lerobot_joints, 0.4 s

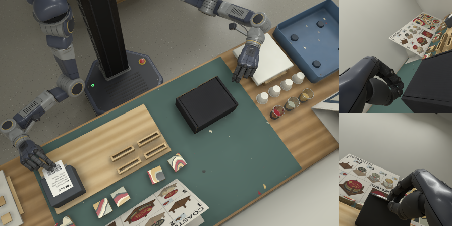R joints 40 27 31 72 89 -84 -77, 499 -477 88, 86 34 -39, 42 0 91, 0, tips 15 38 125, 24 52 126, 6 54 125, -10 40 66, -22 39 59. L joints 64 58 -47 76 104 -75 -57, 562 304 151, 36 -44 -82, -52 64 -57, 0, tips 15 -41 124, 24 -50 125, 7 -50 125, -10 -41 60, -22 -41 55. Torso joints 469. Base. Camera 888 -237 1211, -29 21 -93, 51 86 3
{"right_j1.pos": 40.2, "right_j2.pos": 27.2, "right_j3.pos": 31.0, "right_j4.pos": 72.5, "right_j5.pos": 89.4, "right_j6.pos": -84.4, "right_j7.pos": -76.6, "right_grip.pos": 0, "right_thumb_x.pos": 15.0, "right_thumb_y.pos": 38.5, "right_thumb_z.pos": 124.7, "right_index_x.pos": 23.7, "right_index_y.pos": 51.5, "right_index_z.pos": 125.5, "right_middle_x.pos": 6.1, "right_middle_y.pos": 54.4, "right_middle_z.pos": 125.4, "right_ring_x.pos": -9.8, "right_ring_y.pos": 40.2, "right_ring_z.pos": 65.8, "right_little_x.pos": -21.6, "right_little_y.pos": 39.0, "right_little_z.pos": 59.3, "left_j1.pos": 63.8, "left_j2.pos": 57.7, "left_j3.pos": -47.5, "left_j4.pos": 75.9, "left_j5.pos": 104.4, "left_j6.pos": -74.7, "left_j7.pos": -56.6, "left_grip.pos": 0, "left_thumb_x.pos": 15.1, "left_thumb_y.pos": -41.1, "left_thumb_z.pos": 124.1, "left_index_x.pos": 23.9, "left_index_y.pos": -49.8, "left_index_z.pos": 125.0, "left_middle_x.pos": 6.6, "left_middle_y.pos": -49.8, "left_middle_z.pos": 125.0, "left_ring_x.pos": -10.4, "left_ring_y.pos": -41.2, "left_ring_z.pos": 60.1, "left_little_x.pos": -21.7, "left_little_y.pos": -40.7, "left_little_z.pos": 55.0, "t1.pos": 468.8, "forward.pos": 0.0, "left.pos": 0.0, "turn_left.pos": 0.0}

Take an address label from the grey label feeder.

{"right_j1.pos": 40.1, "right_j2.pos": 27.4, "right_j3.pos": 30.9, "right_j4.pos": 73.1, "right_j5.pos": 89.1, "right_j6.pos": -84.2, "right_j7.pos": -75.7, "right_grip.pos": 0, "right_thumb_x.pos": 17.0, "right_thumb_y.pos": 54.0, "right_thumb_z.pos": 118.1, "right_index_x.pos": 21.9, "right_index_y.pos": 42.7, "right_index_z.pos": 121.6, "right_middle_x.pos": 5.0, "right_middle_y.pos": 43.8, "right_middle_z.pos": 120.4, "right_ring_x.pos": -9.8, "right_ring_y.pos": 40.1, "right_ring_z.pos": 60.6, "right_little_x.pos": -20.2, "right_little_y.pos": 39.5, "right_little_z.pos": 55.1, "left_j1.pos": 63.7, "left_j2.pos": 57.7, "left_j3.pos": -47.5, "left_j4.pos": 75.9, "left_j5.pos": 104.4, "left_j6.pos": -74.6, "left_j7.pos": -56.6, "left_grip.pos": 1, "left_thumb_x.pos": 15.2, "left_thumb_y.pos": -44.8, "left_thumb_z.pos": 122.9, "left_index_x.pos": 23.3, "left_index_y.pos": -47.8, "left_index_z.pos": 124.2, "left_middle_x.pos": 6.5, "left_middle_y.pos": -48.5, "left_middle_z.pos": 124.4, "left_ring_x.pos": -9.7, "left_ring_y.pos": -41.5, "left_ring_z.pos": 59.7, "left_little_x.pos": -21.3, "left_little_y.pos": -40.6, "left_little_z.pos": 55.2, "t1.pos": 468.7, "forward.pos": 0.0, "left.pos": 0.0, "turn_left.pos": 0.0}
